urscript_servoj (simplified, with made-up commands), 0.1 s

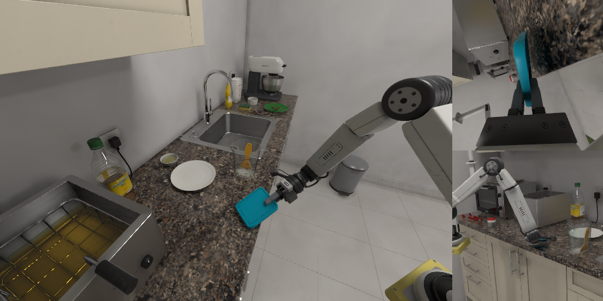R joints 1 47 112 77 69 -68, 497 168 59, -6 91 -41, 3 -41 -91, 10. Camera 192 448 554, 76 -30 -58, -37 -93 0
servoj([0.0119, 0.8147, 1.9630, 1.3395, 1.2101, -1.1800])
rq_move(217)

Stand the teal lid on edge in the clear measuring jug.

servoj([-0.0290, 0.7302, 1.9036, 1.2091, 1.1403, -1.0136])
rq_move(231)
